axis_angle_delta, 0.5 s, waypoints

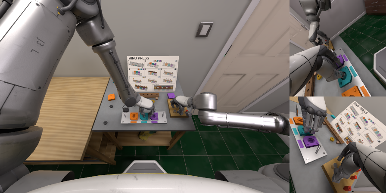R 478 -209 54, 0 1 -100, 86 51 0, 15, tips 16 29 122, 17 73 124, 7 47 80, -11 44 71. L 447 -14 54, 0 0 -100, 0 100 0, 16, tips 16 -34 134, 25 -67 136, 7 -67 135, -11 -43 72. Base. Head 0 50. Camera 132 -3 607, 64 0 -77, 0 -100 0

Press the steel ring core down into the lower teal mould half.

right position: 0.0 0.0 0.0; rotation: -0.77 0.01 -0.64 0.4; gripper: 1.5; thumb: 0.0 0.1 0.0; index: 0.0 0.0 0.0; middle: 0.0 0.0 0.0; ring: 0.0 0.0 0.0
left position: 0.0 0.2 -1.5; rotation: 0.79 -0.56 -0.25 0.1; gripper: 1.7; thumb: 0.0 0.0 0.0; index: 0.0 0.0 0.0; middle: 0.0 0.0 0.0; ring: 0.0 0.0 0.0
base: 0.0 0.0 0.0
